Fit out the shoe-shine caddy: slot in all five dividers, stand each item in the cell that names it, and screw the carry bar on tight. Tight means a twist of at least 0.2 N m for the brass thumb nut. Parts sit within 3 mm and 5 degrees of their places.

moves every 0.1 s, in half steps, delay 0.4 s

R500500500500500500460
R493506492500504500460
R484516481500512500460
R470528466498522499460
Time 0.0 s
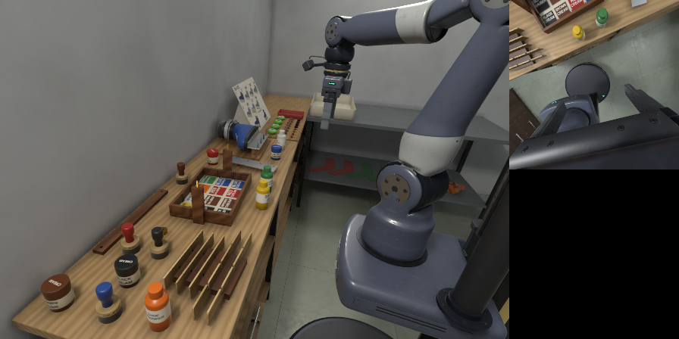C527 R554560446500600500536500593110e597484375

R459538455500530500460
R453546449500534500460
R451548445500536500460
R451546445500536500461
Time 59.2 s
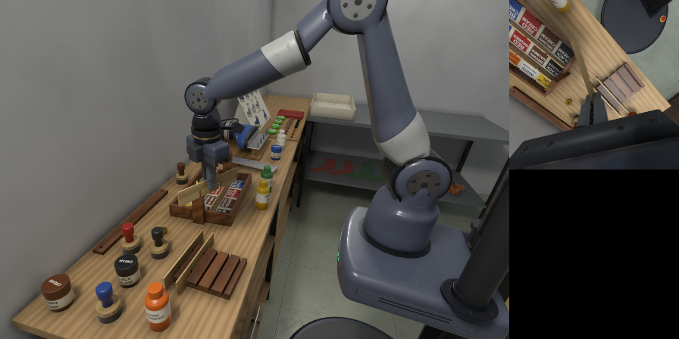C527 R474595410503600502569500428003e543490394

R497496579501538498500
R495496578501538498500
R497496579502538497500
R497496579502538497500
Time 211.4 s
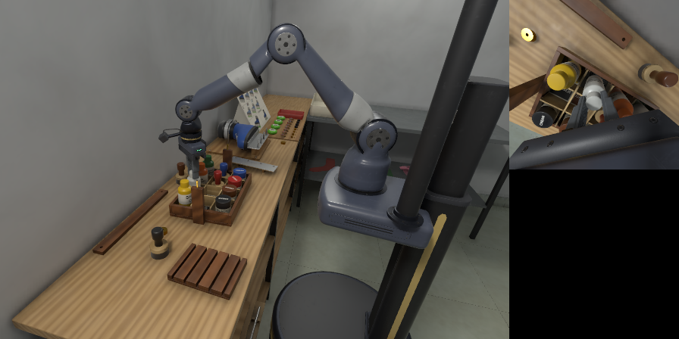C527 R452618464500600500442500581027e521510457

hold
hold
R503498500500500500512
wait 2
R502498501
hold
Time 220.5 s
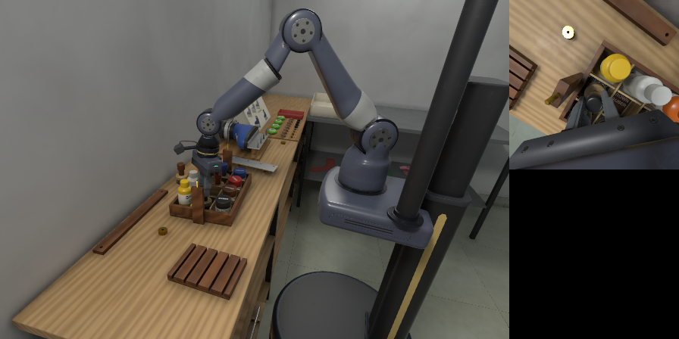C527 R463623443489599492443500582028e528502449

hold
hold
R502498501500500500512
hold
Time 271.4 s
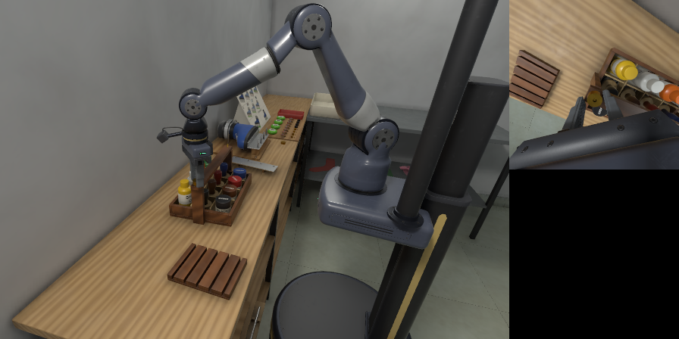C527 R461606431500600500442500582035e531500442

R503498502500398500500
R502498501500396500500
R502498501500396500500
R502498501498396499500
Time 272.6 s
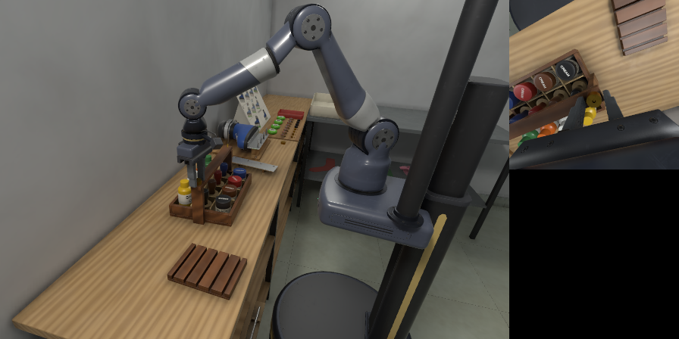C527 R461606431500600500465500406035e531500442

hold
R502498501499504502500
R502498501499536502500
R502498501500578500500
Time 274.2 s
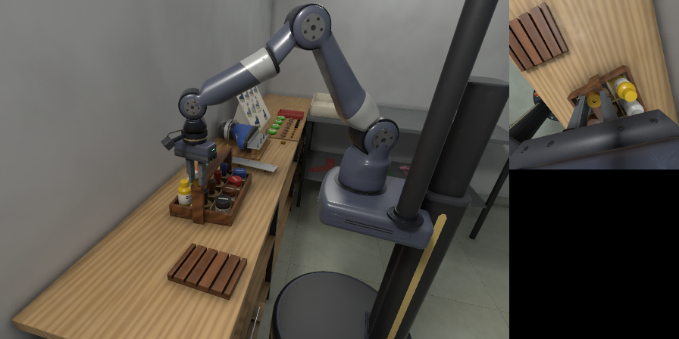C527 R461606431500600499414500551024e531500442

R504498501500606500500
R504498501500606500500
R504498501500604500500
R506498499500604500500
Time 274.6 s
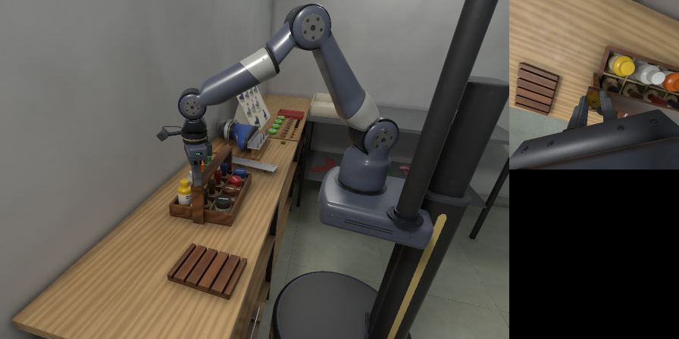C527 R461606431500600500475500597024e531500442

R506498499500604500500
R506498499501606498500
R504498498501604498500
R504498498500606500500
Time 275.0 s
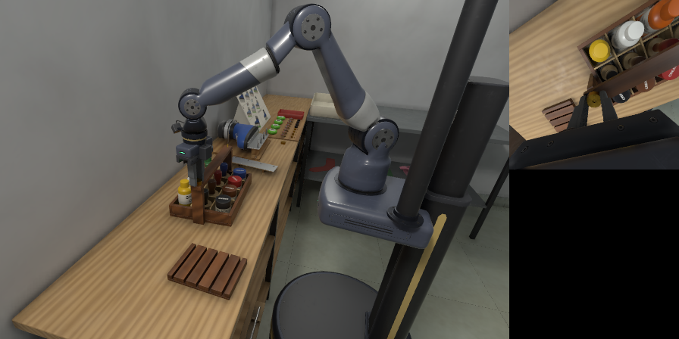C527 R461606432500600500551501586024e531500442

R504498498500606500500
R504498498500606500500
R504498498500606500500
R504498498500606500500
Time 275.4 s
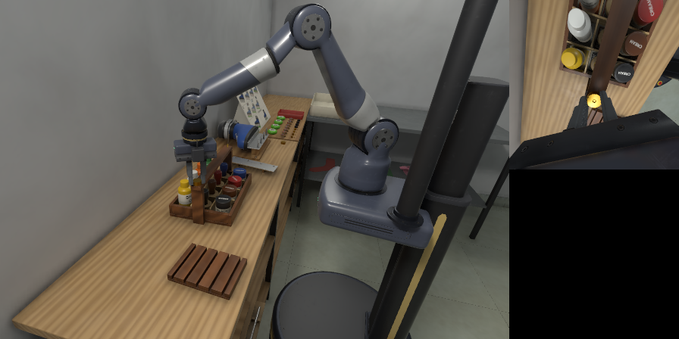C527 R461606432500600500597500525024e531500442

R503498500500604500500
R503498500500602500500
R503498500500572500500
hold
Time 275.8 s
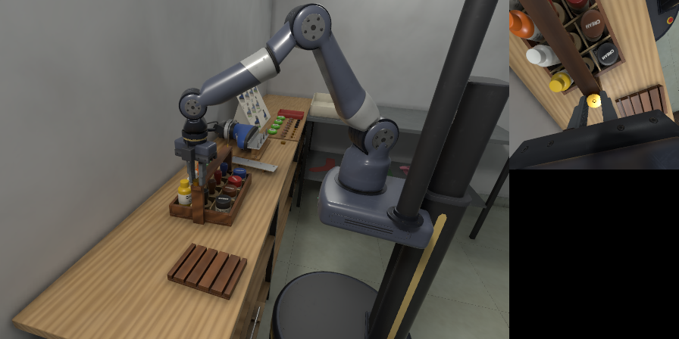C527 R461606432500600500586500448024e531500442

hold
R503498500500500500500
hold
R503498500500500500511
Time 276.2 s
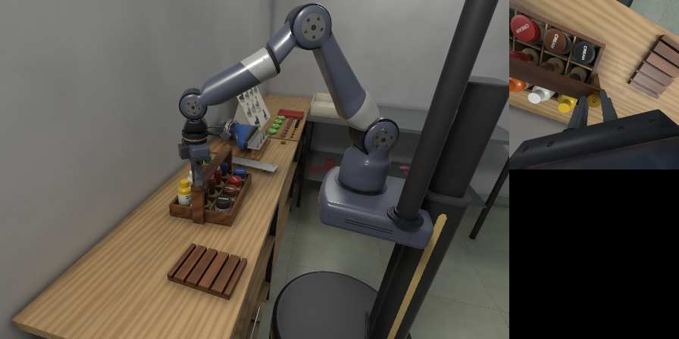C527 R461606432500600500541500409024e531500442

hold
hold
R502498501
R502498501500496500500
R502498501500464500500
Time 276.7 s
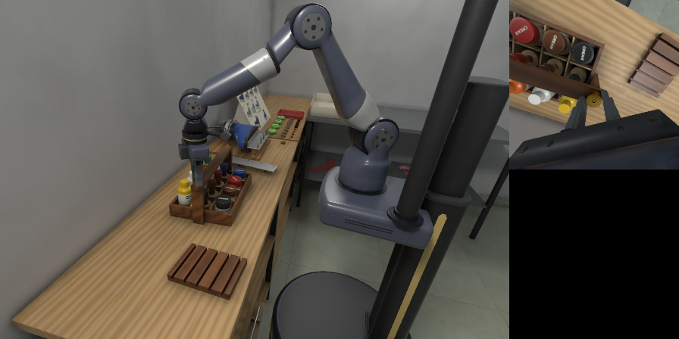C527 R461606431500600500541500409034e531500442

R502498501500424500500
R502498501500402500500
R503498502500396500500
R503498502500396500500
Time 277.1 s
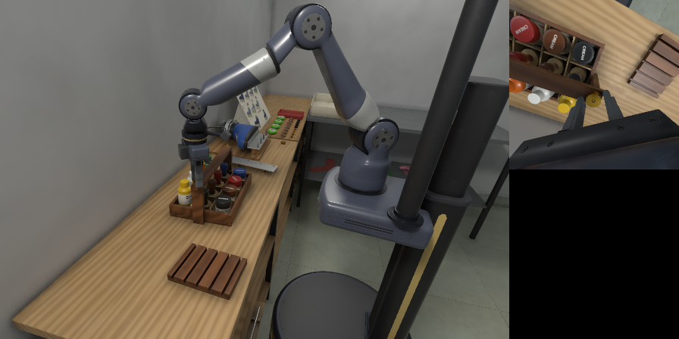C527 R461606431500600500545500411035e531500442

R502498501498394499500
R502498501498394499500
R502498501500394500500
R502498501499396502500
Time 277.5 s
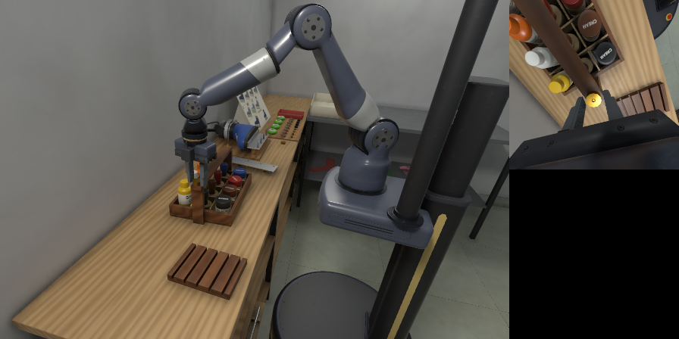C527 R461606431500600500593500463035e531500442

R502498501499396502500
R503498502500396500500
R503498502500396500500
R502498501498394499500
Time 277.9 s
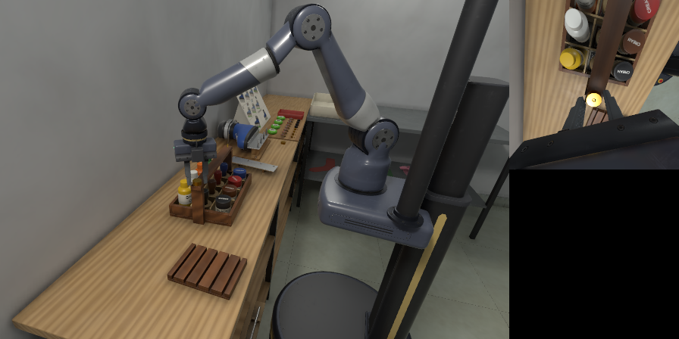C527 R461606431500600500592500540035e531500442

R502498501500396500500
R502500501500396500500
R504498501500394500500
R503498502500394500500
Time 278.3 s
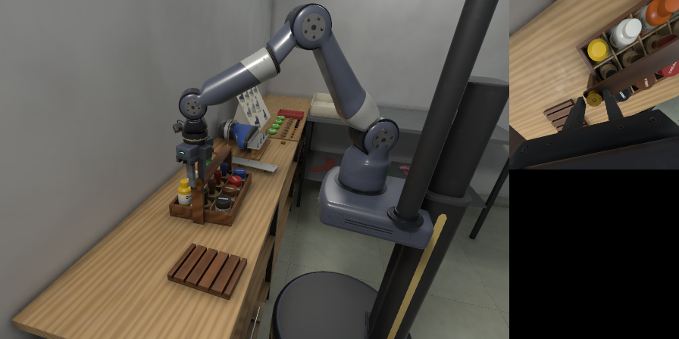C527 R461606431500600500537500593035e531500442

R502498501500396500500
R502498501500396500500
R502498501500394500500
R502498501500394500500
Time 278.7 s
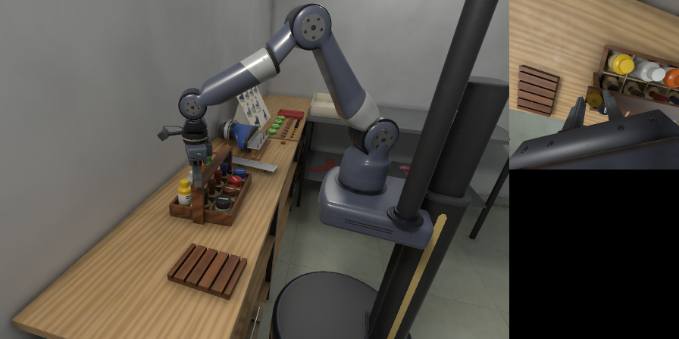C527 R461606431500600500460500592035e531500442

R502500501498394499500
R504498501498396499500
R503498502499396502500
R502498501499396502500
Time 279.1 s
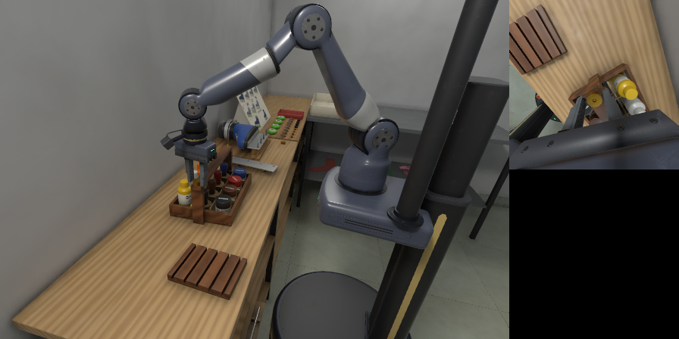C527 R461606431500600500407500537035e531500442

R502498501500396500500
R502498501500394500500
R502498501500398500500
R502498501500430500500
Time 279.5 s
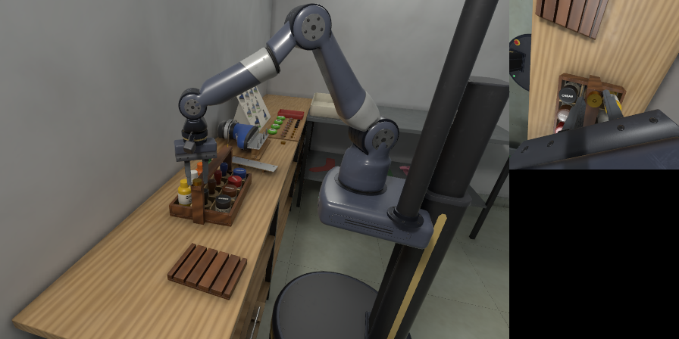C527 R461606431500600500408500461035e531500442

hold
R503498502499496502500
R503498502499500502465
hold
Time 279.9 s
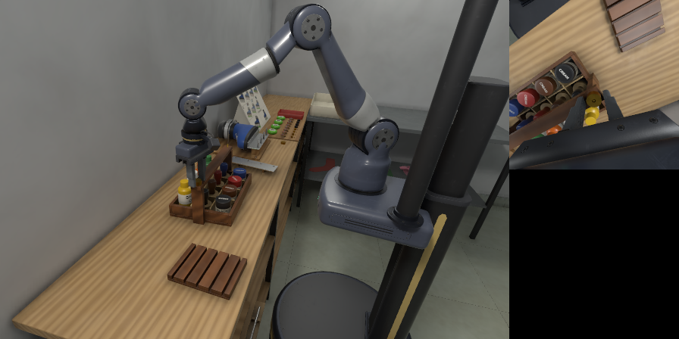C527 R461606431500600500460500409035e531500442

hold
hold
R502500501500502500500
R502500501500536500500
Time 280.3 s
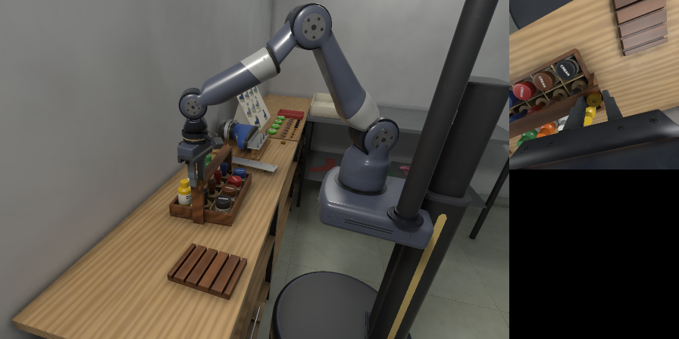C527 R461606431500600500465500406029e531500442

R502500501500580500500
R502500501500604500500
R502500501500606500500
R502498501500608500500
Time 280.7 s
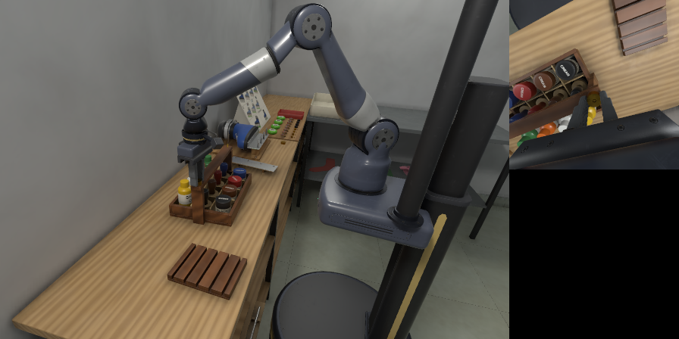C527 R461606431500600500462500408024e531500442

R502498501500606500500
R503498502500606500500
R503498502500608500500
R504498501500608500500
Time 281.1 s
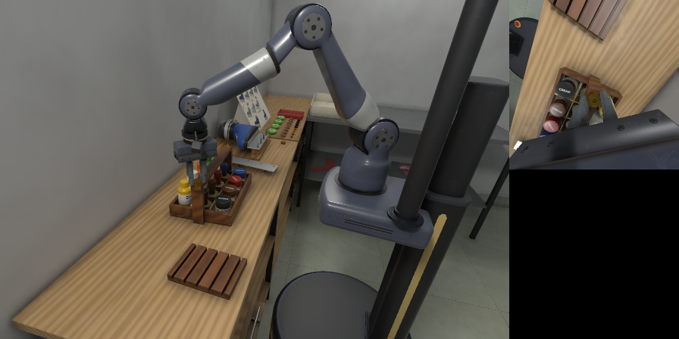C527 R461606431500600500409500459024e531500442

R504498501500608500500
R504498501501608498500
R504498501501608498500
R504498501500608500500
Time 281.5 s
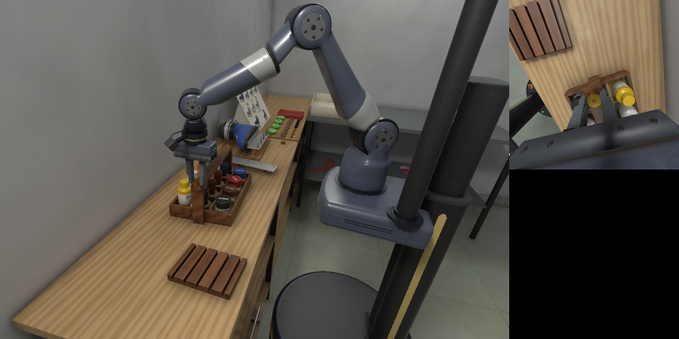C527 R461606431500600500407500538024e531500442

R504498501500606500500
R504498501500606500500
R504498501500608500500
R504498501500608500500
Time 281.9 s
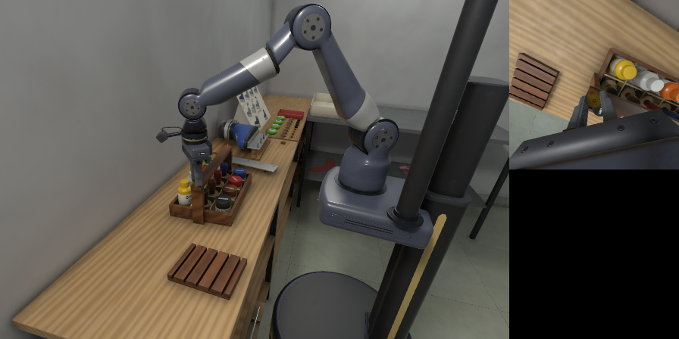C527 R461606431500600500463500593024e531500442

R506498499500608500500
R506498499500608500500
R506498499500608500500
R504498498500608500500
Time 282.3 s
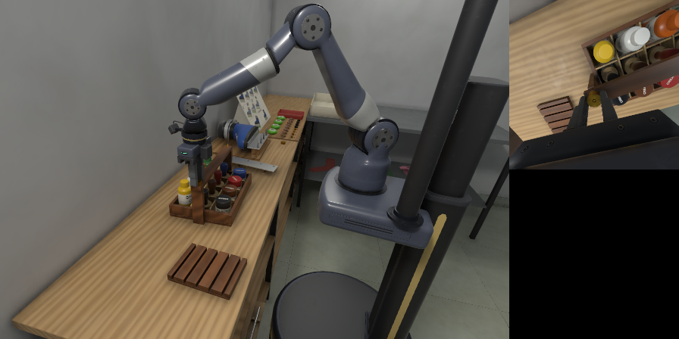C527 R461606432500600500541500591024e531500442

R504498498500604500500
R504498498500572500500
R504498498500528500500
R504498498500506500500
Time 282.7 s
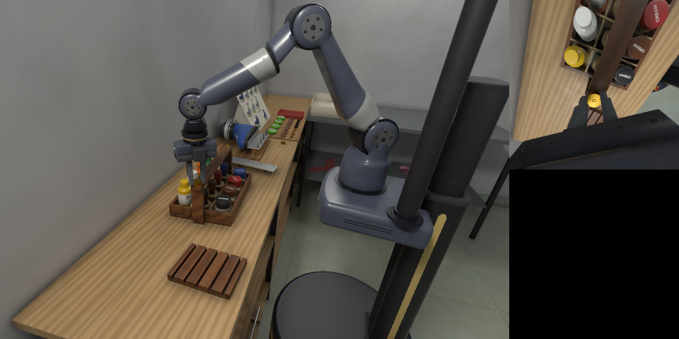C527 R461606432500600500594500533024e531500442

hold
hold
R504498498500526500500
R504498498500548500500
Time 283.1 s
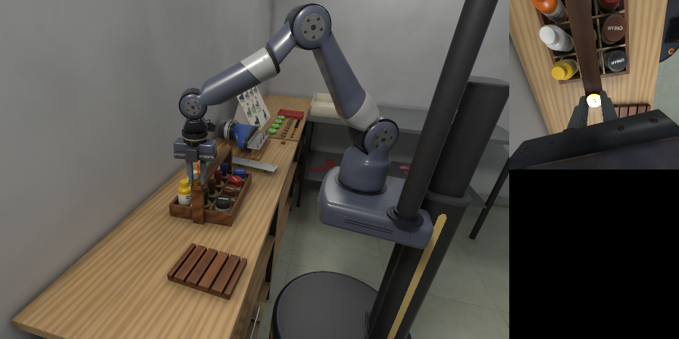C527 R461606432500600500600500491024e531500442

R504498498500536500500
hold
hold
R503498500500524500500
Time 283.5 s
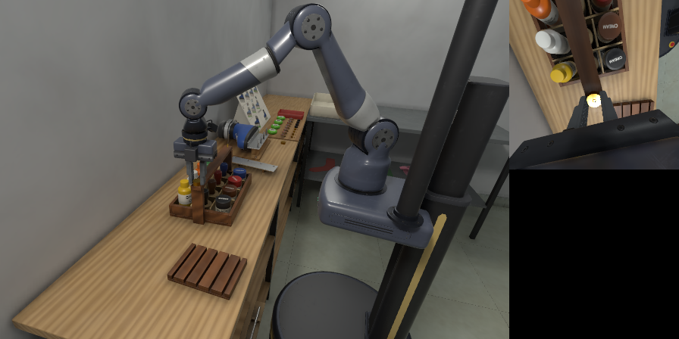C527 R461606432500600500598500478024e531500442

R503498500500546500500
R503498500500536500500
hold
hold
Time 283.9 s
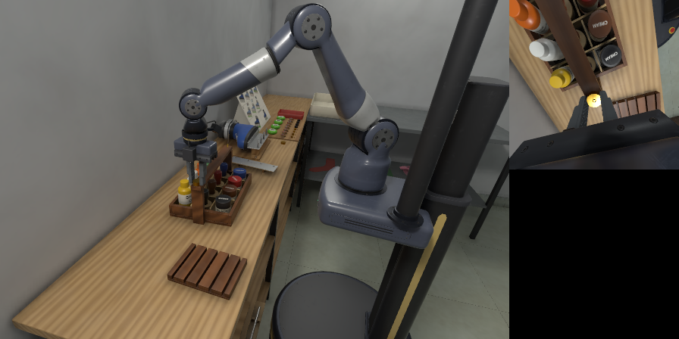C527 R461606432500600500594500466024e531500442

R503498500500518500500
R503498500500532500500
R503498500500522500500
hold
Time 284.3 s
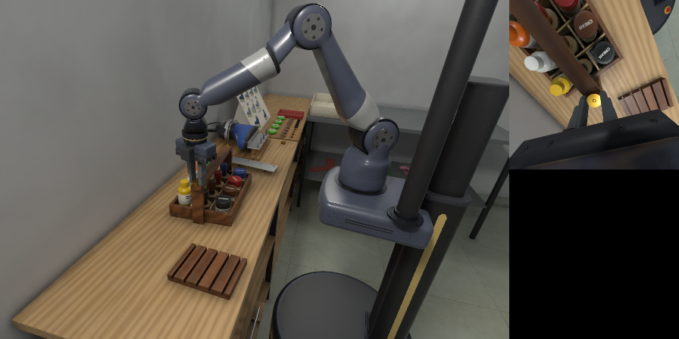C527 R461606432500600500585500448024e531500442

hold
R503498500500502500516
R503498500500502497500
hold
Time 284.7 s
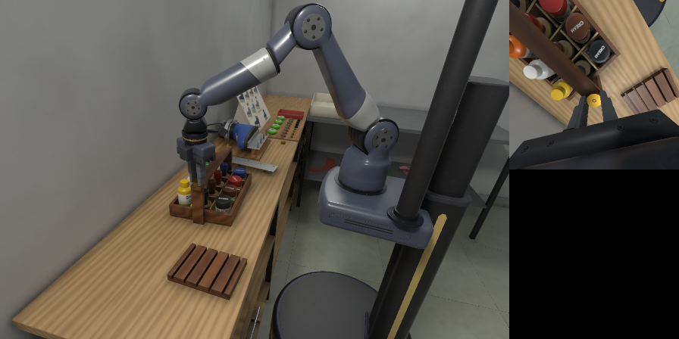C527 R461606432500600500577500436024e531500442

R502498501
hold
hold
hold
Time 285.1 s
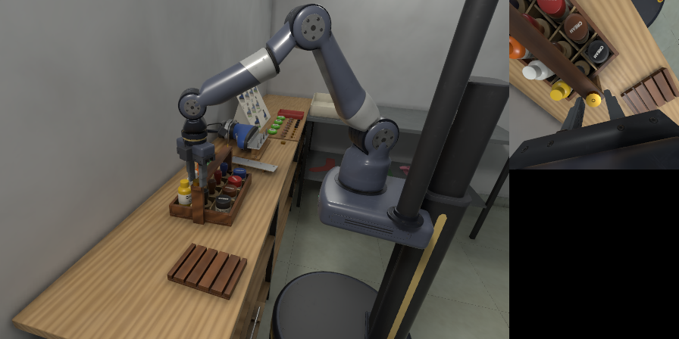C527 R461606431501600500576499436040e531500442

hold
R507476510
R512456524500498500504
R527456554500496500500
R540468581500494500500
R548484597499494502500
R551498599500494500500
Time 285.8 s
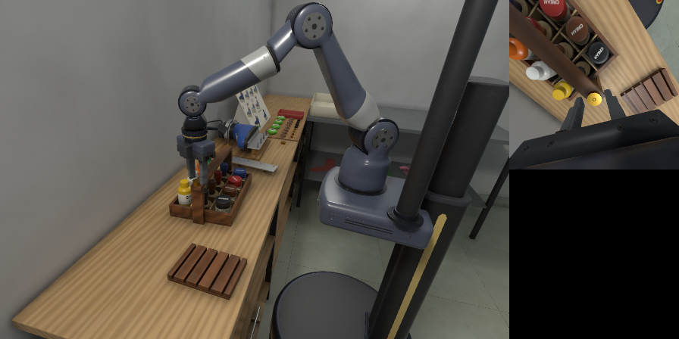C527 R462602433501600500577499436041e532499442

R550506598500494500500
R548510600500494500500
R550512601500492500500
R551512599503492500500
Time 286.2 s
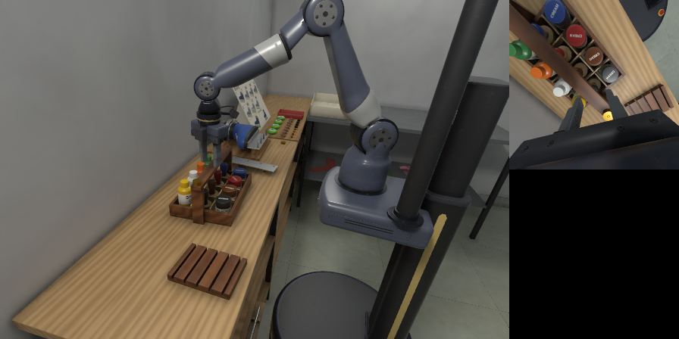C527 R470597450500600499579499439044e540492450

R551512599503494500500
R550512598500494500500
R548512600500494500500
R547512599501492498500
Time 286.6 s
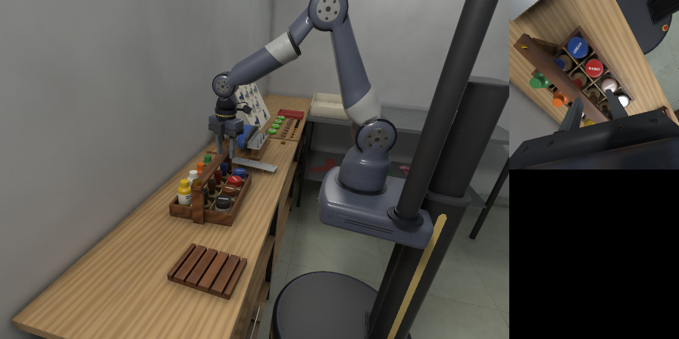C527 R480600472500600499582499443044e545489458

R548512600501492498500
R550512598500494500500
R550512598500494500500
R550512598502494501500
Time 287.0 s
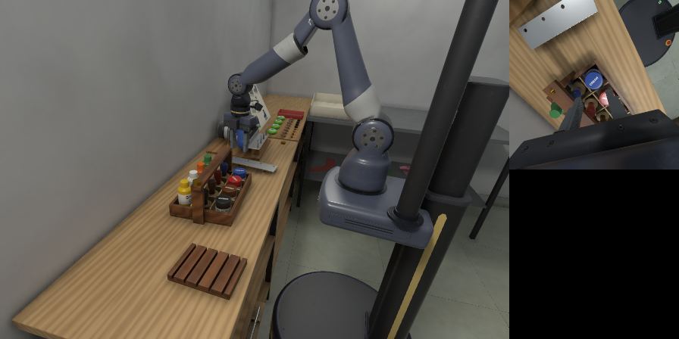C527 R491603493500600499585500447044e549488467

R548512600503494500500
R547512599501492498500
R547512599500492500500
R548512597500494500500
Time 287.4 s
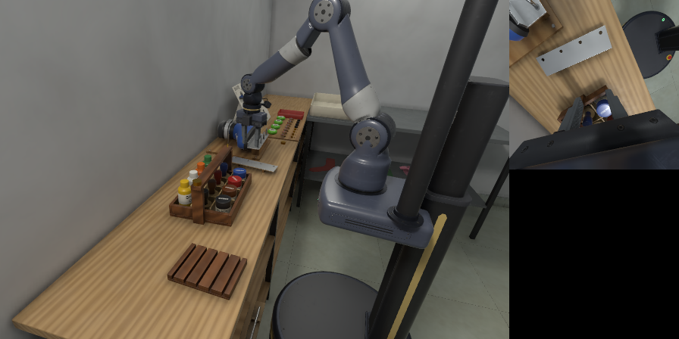C527 R501605515500600499588499452044e552490477

R550512598503494500500
R548512597503494500500
R547512599500494500500
R547512599500492500500
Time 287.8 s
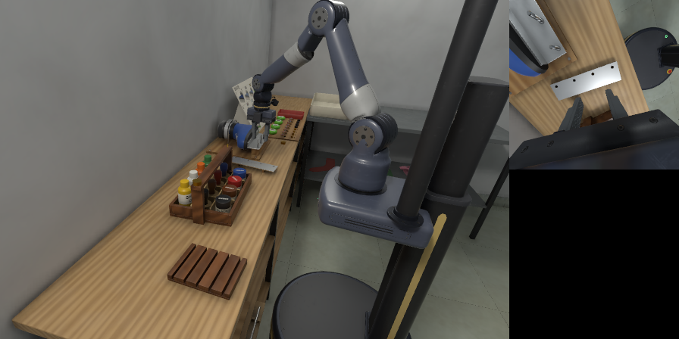C527 R512608536500600499590500456044e554493489

R547512599502492501500
R548512597503494500500
R550512598501494498500
R548512597500494500500
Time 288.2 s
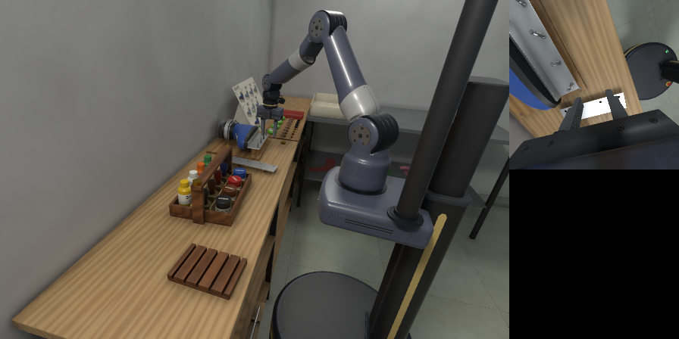C527 R522611558500600499592499461044e557499501

R548514597500494500500
R547516599502492501500
R547520599503492500500
R546526593503494500500
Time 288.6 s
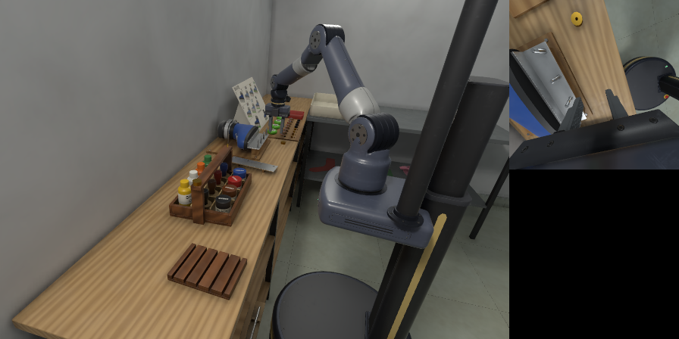C527 R533614580500600499594499466044e561508513

R539540578500496500500
R531548562500496500500
R517544537
R508532513
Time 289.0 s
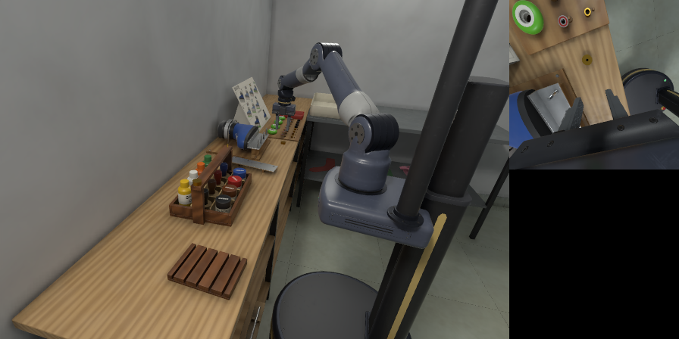C527 R543618601500600500596499471044e566522526

R502518501
R501508498
hold
R500498497
